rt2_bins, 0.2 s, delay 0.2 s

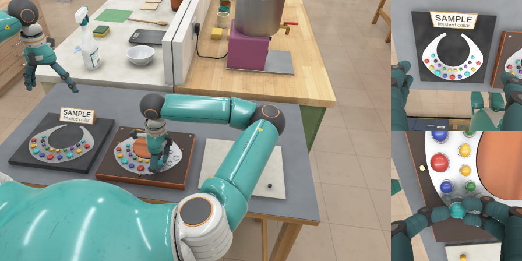R 387 -61 48, 0 0 -100, 100 -5 0, 15, tips 0 -17 130, 12 15 131, -12 15 131. L 500 304 231, 0 0 -100, 0 -100 0, 126, tips 0 75 145, 12 -74 147, -12 -74 147. Base. Camera -206 -265 757, 73 11 -67, 15 -99 0

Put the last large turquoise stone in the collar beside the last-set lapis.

0 128 128 123 128 128 129 229 128 128 128 128 128 128 128 128 128 128 128 128 128 128 128 0 128 128 128 128 128 128 128 128 128 128 128 128
